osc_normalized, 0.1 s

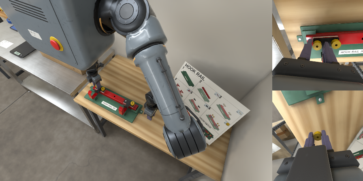R 103 -312 82, 0 0 -100, 100 -10 0, 25. L 136 127 66, -1 0 -100, -25 -97 0, 34. Base. Camera -300 -445 917, 51 30 -81, 50 -87 -1

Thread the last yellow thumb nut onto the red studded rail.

[0.020, 0.124, 0.016, -0.002, 0.000, 0.112, 1.00, 0.002, 0.000, 0.003, 0.004, -0.004, 0.325, 0.27, 0.000, 0.000, 0.000]
